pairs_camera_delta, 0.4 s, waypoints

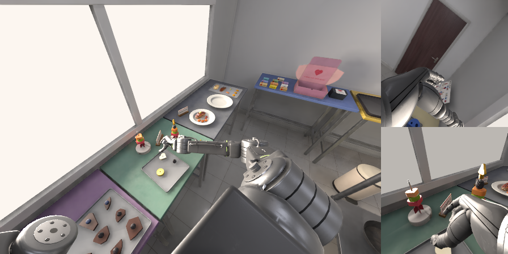R -168 111 746, -70 55 45, -6 -68 73, 33, tips 13 8 104, 13 70 105, 5 36 62, -8 33 55, -18 33 49. L -580 247 -41, -98 14 17, 2 -72 69, 81, tips 13 10 103, 18 -89 104, 3 -90 105, -11 -90 102, -24 -88 86. Base. Head -42 43. Camera 690, 0 -73 -68

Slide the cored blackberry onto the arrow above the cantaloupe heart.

R: position x=+96 y=+67 z=-18 rotation rx=+0.0 ry=+7.1 rz=+6.8 thumb thumb_x=+0 thumb_y=+0 thumb_z=+0 index index_x=+0 index_y=+0 index_z=+0 middle middle_x=+0 middle_y=+0 middle_z=-1 ring ring_x=+0 ring_y=+0 ring_z=+0 little little_x=+0 little_y=+0 little_z=+0 | L: position x=+0 y=+0 z=+0 rotation rx=+0.1 ry=+0.0 rz=+0.0 | base forward=+0 left=+0 turn_left=+0.0
